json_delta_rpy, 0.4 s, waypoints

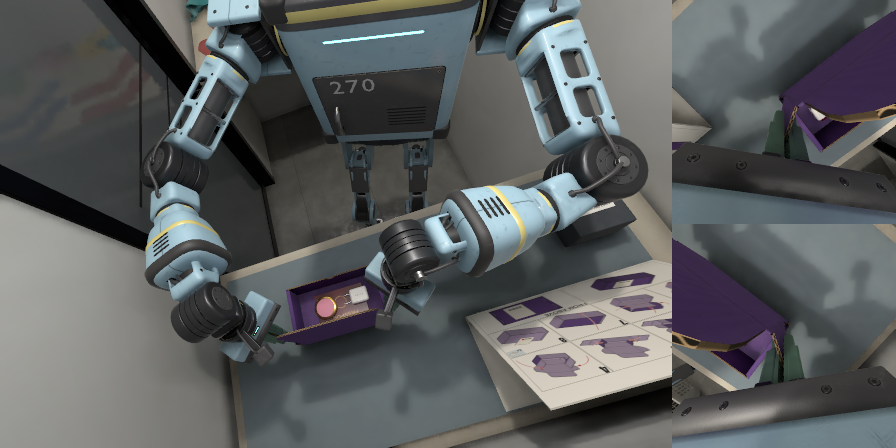R 589 -187 150, 10 25 -96, 93 -36 0, 3. L 509 35 149, 22 -14 -97, -51 -86 0, 3. Base. Camera 602 57 798, -37 -21 -91, -9 98 -19

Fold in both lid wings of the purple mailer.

{"right": {"position": {"x": -7.1, "y": 3.9, "z": 0.1}, "rotation": {"roll": 0.1, "pitch": 0.5, "yaw": -17.9}, "grip": 0.05}, "left": {"position": {"x": -3.7, "y": -7.9, "z": 0.1}, "rotation": {"roll": 0.0, "pitch": 0.1, "yaw": 18.1}, "grip": 0.05}, "base": {"forward": -0.1, "left": -0.1, "turn_left": 0.0}}
